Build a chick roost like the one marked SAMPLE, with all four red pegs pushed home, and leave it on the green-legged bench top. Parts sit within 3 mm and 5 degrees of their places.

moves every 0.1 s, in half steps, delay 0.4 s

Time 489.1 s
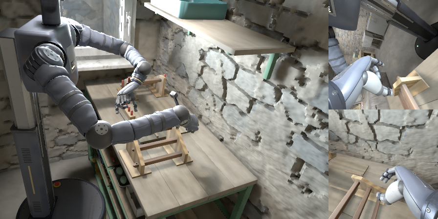C531 R539668500477584550591500542036t515521624i524573625m507572625r490540566l479539560e459633425 L472666522519587455591502541059t515502625i520402626m505455594r490460566l478461560e457626623

L495506518500494500500t500488501i500511501m500500499
L493512537502488502500t500485501i500513501e477494540
L488518555502482502500t500487500i500512500
L485520567502478502500t500489500i500513500
L484524572502478504500t500487500i500512500
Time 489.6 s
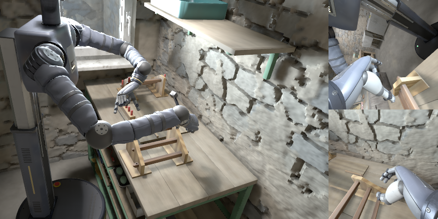C531 R539668500477584550591500542036t515521624i524573625m507572625r490540566l479539560e459633425 L472666522519587455591502541069t515511623i515397624m506456575r490460566l478461560e457626623

L484524572502476504500t500487500i500512500
L484524572502476504500t500489500i500512500
L486524571502476502500t500491500i500511500
L486524571502476502500t500491500i500505500e434480552
L484524572502476504500t500501500
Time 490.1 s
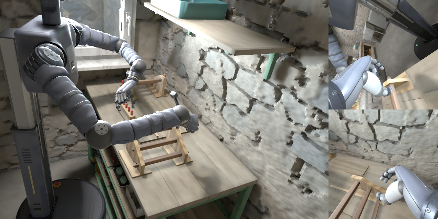C531 R539668500477584550591500542036t515521624i524573625m507572625r490540566l479539560e459633425 L469672537525588460583502556037t515490625i515419625m506456574r490460566l478461560e446625638

L484524572504478504500t500497499i500507499m500500499r500500499l501500499
L486524571504478504500t500497500i500503500m500499500r499500500l501500500
L486524571502476502500t500495499i500503499m500499500r499500500
L486526573502476502500t500491498i501507498m500500498r500500498l500500498
L486524573502476504500t500499500i500499500m500501500r501500500l500500501
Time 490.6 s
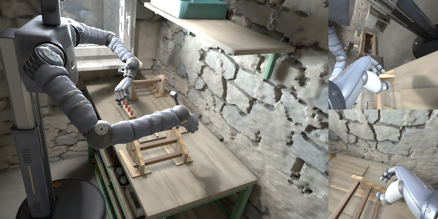C531 R539668500477584550591500542036t515521624i524573625m507572625r490540566l479539560e459633425 L465678557531590468567503574017t515476625i515431626m506457574r490460566l478461560e427621653

L486524571502476504500l500500501
L486524571502476504500l500500501
L486524571504476502500
L486524571504476502500
L486526571502476504500
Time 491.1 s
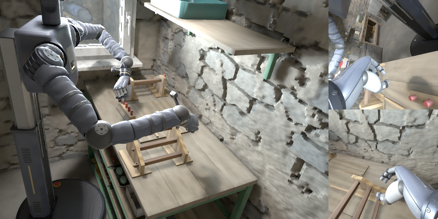C531 R539668500477584550591500542036t515521624i524573625m507572625r490540566l479539560e459633425 L461685578534591478549503587007t515469623i516438624m506456573r490460565l479461559e408615661

L486526571502476504500
L486524571502476502500
L486522569502478502500
L487522565504480504500
L490518553502482502500
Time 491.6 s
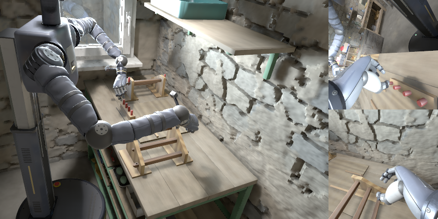C531 R539668500477584550591500542036t515521624i524573625m507572625r490540566l479539560e459633425 L457692598535593488527502596012t515472624i516434625m506457574r491460566l479461560e394607665

L493512537502486502500
L496506520
hold
hold
L500500498
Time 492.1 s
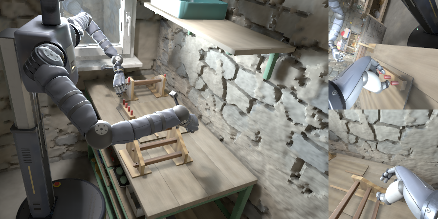C531 R539668500477584550591500542036t515521624i524573625m507572625r490540566l479539560e459633425 L454698616535594497507500600012t515472624i516434625m506457574r491460566l479461560e388600665

hold
hold
L506514498
L512528499
L514536499
L514538499
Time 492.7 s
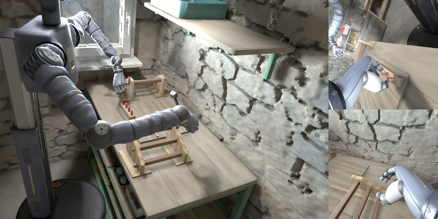C531 R539668500477584550591500542036t515521624i524573625m507572625r490540566l479539560e459633425 L453699619534594499504499600012t515472624i516434625m506457574r491460566l479461560e387600665

L512534499500500498500
L508526499
L504514500
hold
hold
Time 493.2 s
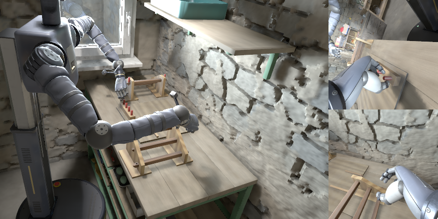C531 R539668500477584550591500542036t515521624i524573625m507572625r490540566l479539560e459633425 L457707619534594499504500600012t515472624i516434625m506457574r491460566l479461560e391606665

Lt500496500i500503500
Lt500495500
Li500504500
Lt500496500i500504500
Lt500497500i500504500
Lt499497500i500504500
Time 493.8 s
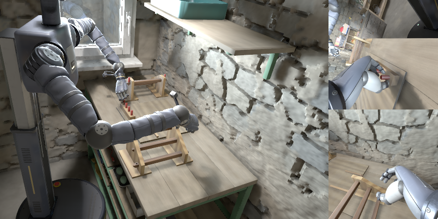C531 R539668500477584550591500542036t515521624i524573625m507572625r490540566l479539560e459633425 L457710619535594499504499600009t515471624i516436625m506457574r491460566l479461560e393608664

Lt499500500i500501500
Lt500496499i500504499m500500499r499500499l500500499
Lt501496499m500500497r499500498l500500497
Lt501495499i501504499r500500497
Lm500500497r500500497l501500497
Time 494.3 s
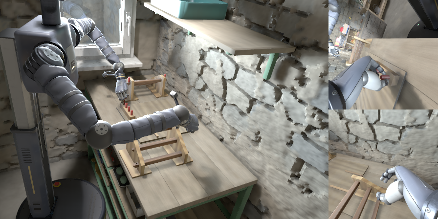C531 R539668500477584550591500542036t515521624i524573625m507572625r490540566l479539560e459633425 L457710619535594499504499600003t515466624i516440626m506457574r491460566l479461560e393608664

Lm500500497r500499498l501499498
Lr500499498
L500498500
L500486500
L500472500
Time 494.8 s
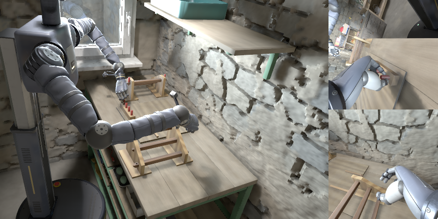C531 R539668500477584550591500542036t515521624i524573625m507572625r490540566l479539560e459633425 L457710619535594499504499600002t515466624i516441625m506457570r490460562l479461556e393608664

L500464500
L500462500
L500454500
L500448500
L500454500
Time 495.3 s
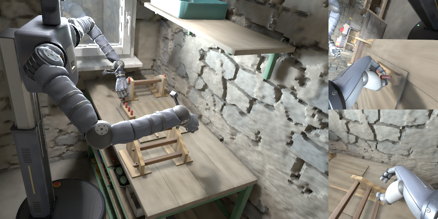C531 R539668500477584550591500542036t515521624i524573625m507572625r490540566l479539560e459633425 L457706619535594499504499600002t515466624i516441625m506457569r490459561l479460555e392606665

L500466500
L500482500
hold
hold
hold
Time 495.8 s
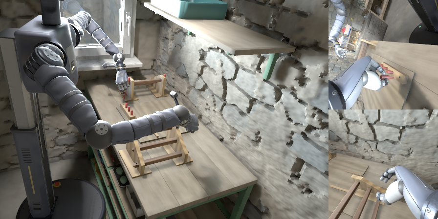C531 R539668500477584550591500542036t515521624i524573625m507572625r490540566l479539560e459633425 L457693619535594499504499600002t515466624i516441625m506457569r490459561l479460555e387599665

L507494483t502495499i500504499
L517488462500498500500
L528482444500494500500m500499499r500499499l500500499
L534478427500494498500
L537474417500492498500
L541472410500492498500i501505498e550532496
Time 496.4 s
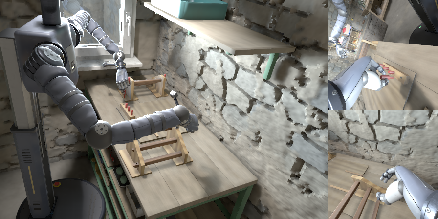C531 R539668500477584550591500542036t515521624i524573625m507572625r490540566l479539560e459633425 L458692618535594499504499600002t515465624i516441626m506457569r490459561l479460555e387599665

L541472408500492498500m500500499e561534491
L543472408500492498500t500495498e567540487
L541474408500490498500r500500499e573542480
L541474408500490498500
L539474407500490498500
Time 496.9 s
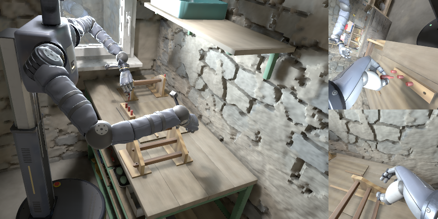C531 R539668500477584550591500542036t515521624i524573625m507572625r490540566l479539560e459633425 L467686598536593501498499600002t516465624i516441625m506456568r490458560l479460554e396606665

L539476407500490498500
L536480405500490498500
L534484403500490498500
L526490402500490498500
L520496400500490498500
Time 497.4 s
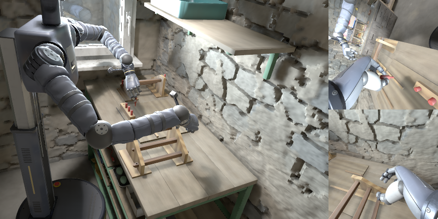C531 R539668500477584550591500542036t515521624i524573625m507572625r490540566l479539560e459633425 L479678572537593504490499600002t516465624i516441625m507456567r490459560l479460554e417618658

L518498398500490498500
L516498396500490496500
L514500397502488496500e560532401
L512500397502488498500
L512500397500490498500
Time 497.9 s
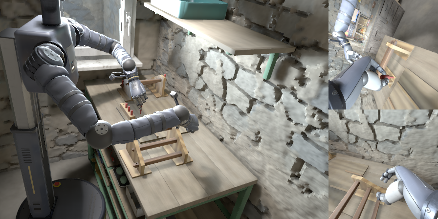C531 R539668500477584550591500542036t515521624i524573625m507572625r490540566l479539560e459633425 L487675545538592508481499598002t516465624i516441625m507456567r490459559l479460554e439632640

L510502397500490496500
L508508399500490496500
L504514399500490496500
L496524404500490496500
L489532411500490498500e499512408
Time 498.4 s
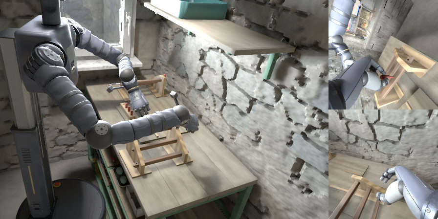C531 R539668500477584550591500542036t515521624i524573625m507572625r490540566l479539560e459633425 L492675517538591513471499596002t516465624i516441625m507456567r490459559l479460554e454641612

L480546423500490498500e502498424
L477556436500492496500e495504436
L480562453500494496500e482518453
L488564471e469532468
L497554486498498500500e471530484
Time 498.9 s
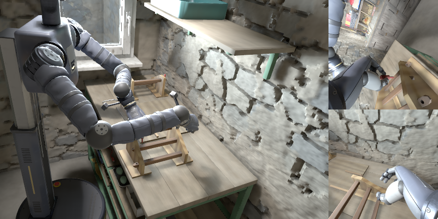C531 R539668500477584550591500542036t515521624i524573625m507572625r490540566l479539560e459633425 L492680490539590517461499592002t516465624i516441625m507456567r490459559l479460554e458646583

L500538498
L500520502500500500500
hold
hold
hold
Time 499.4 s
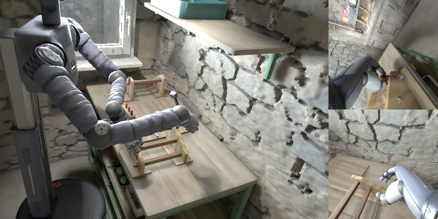C531 R539668500477584550591500542036t515521624i524573625m507572625r490540566l479539560e459633425 L488696478540590520456500590002t516465624i516441625m507456567r490459559l479460554e453650571

L502504502
L502508504500500502500
L502508504
L502508502
L500508500
L498508500
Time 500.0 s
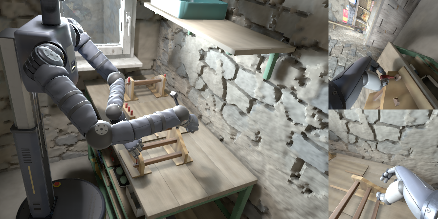C531 R539668500477584550591500542036t515521624i524573625m507572625r490540566l479539560e459633425 L488699479540590520456500590002t516465624i516441625m507456567r490459559l479460554e452651571

L498508500
L500508500
hold
hold
Lt499495499i501505499m500500499l500500499
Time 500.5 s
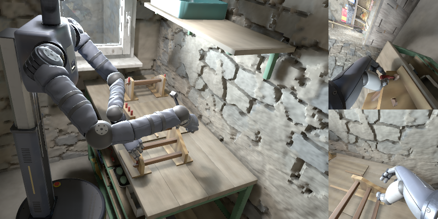C531 R539668500477584550591500542036t515521624i524573625m507572625r490540566l479539560e459633425 L489701479539590520456499590002t516465624i516441625m507456567r490459559l479460554e451652571

hold
L500500502
L500502502498500502500
L502504502498500504500
L502506502498500504500
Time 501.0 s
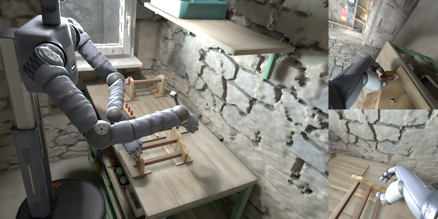C531 R539668500477584550591500542036t515521624i524573625m507572625r490540566l479539560e459633425 L489702479539590520456499590002t516465624i516441625m507456567r490459559l479460554e451652571

L502506502498500504500
L502510502498500504500
L502514502498500504500
L502516502498500504500
L502516502
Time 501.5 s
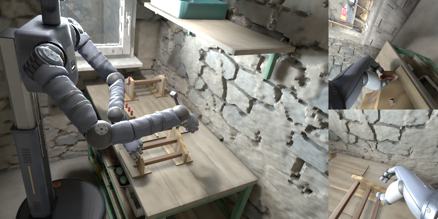C531 R539668500477584550591500542036t515521624i524573625m507572625r490540566l479539560e459633425 L489703479537591519456499590002t515465624i516441625m507456566r490458559l478460553e451652572

L502510502498500502500
L500504500t501495498
hold
hold
Lt501496499i500504499
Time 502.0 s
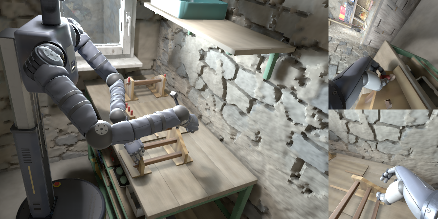C531 R539668500477584550591500542036t515521624i524573625m507572625r490540566l479539560e459633425 L489707479534593518456499590002t515465624i516441625m507456566r490458559l478460553e450653572

Lt500499500i500501500
Lt500501500i500499500
Lt500502500i500498500
Lt500503500i500497500
Lt500504500i500495500
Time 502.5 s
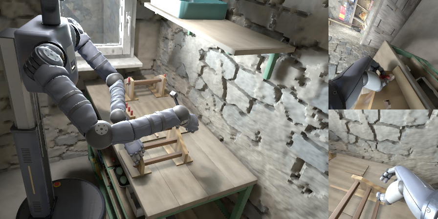C531 R539668500477584550591500542036t515521624i524573625m507572625r490540566l479539560e459633425 L489707479533593517456499590002t515465624i516441625m507456566r490458559l478460553e450653572

Lt500504500i499495500m500500502r500500502l500500502
Lt500504500
Lm500500502
Lm500500502r500500502l500500502
Lm500500502
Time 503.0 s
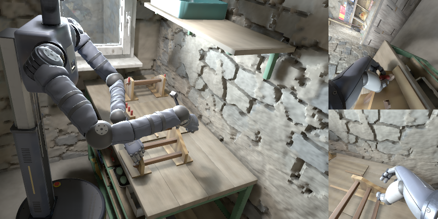C531 R539668500477584550591500542036t515521624i524573625m507572625r490540566l479539560e459633425 L489707479533593517456499590007t515469624i516437626m507456566r490458559l478460553e450653572

Lm500500502r500500502l500500502
Lm500500502r500500502l500500502
Lm500500502
Lm500500502r500500502
Lm500500502r500501501
L500498500m499500502r500501502l501501501
L494484498
L488466495m500500502
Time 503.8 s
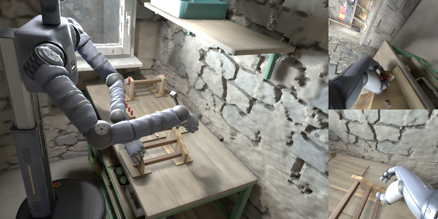C531 R539668500477584550591500542036t515521624i524573625m507572625r490540566l479539560e459633425 L489707479533593517456499590013t515473624i515434626m507456572r490459564l478460558e450653572

L488450497m500500501
L490438505500502500500
L509432531500506500500e529472536
L525432558500508500500e535466563
L527442582500510500500
L518456597500512502500
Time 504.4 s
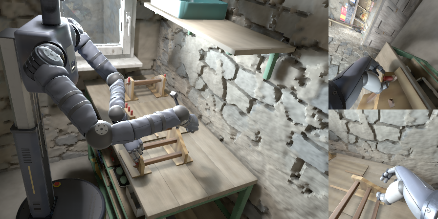C531 R539668500477584550591500542036t515521624i524573625m507572625r490540566l479539560e459633425 L487701479533593517456499590013t515473624i515434626m506456574r490460566l479461559e451652572

L504470604500514502500
L497482607500514502500
L491492607502512502500
L489498609500512502500e471472611
L487502609500512502500e463468611
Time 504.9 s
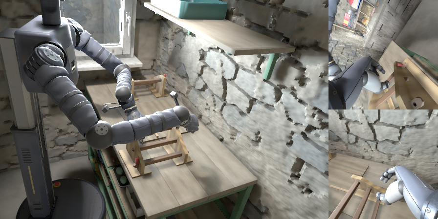C531 R539668500477584550591500542036t515521624i524573625m507572625r490540566l479539560e459633425 L492684495534593514464500593013t515473624i515434626m506456574r490460566l479461559e457645591

L485502610500512500500e454462606
L483500608500512500500e446460601
L481500606500510502500
L476506602500510502500
L472512599500510502500
